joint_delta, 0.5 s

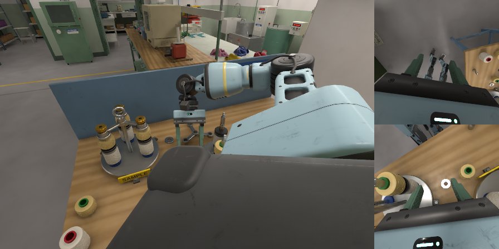R joints 69 97 -62 102 -56 88 -117, 291 -479 154, -26 51 -82, 89 46 1, 69. L joints 125 56 -81 120 -73 104 -96, 398 253 317, 0 1 -100, 31 -95 -1, 64. Torso joints 450. Base. Head -66 38. Camera 123 -79 578, 32 -72 -61, -91 -41 0

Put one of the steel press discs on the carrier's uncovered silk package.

R472371498469391532420500 L500500500501500500500500 B500500500
